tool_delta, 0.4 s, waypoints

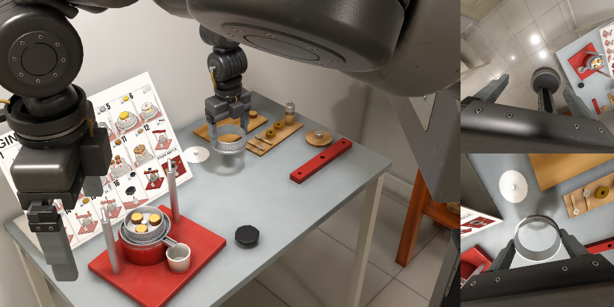R -23 794 1109, -1 100 0, 82 1 58, 85. L -167 390 391, 0 100 0, 1 0 100, 110. Base. Camera 909, -2 61 79, 100 2 0

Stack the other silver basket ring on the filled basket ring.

R508419451499499492491 L499499501 B500500499
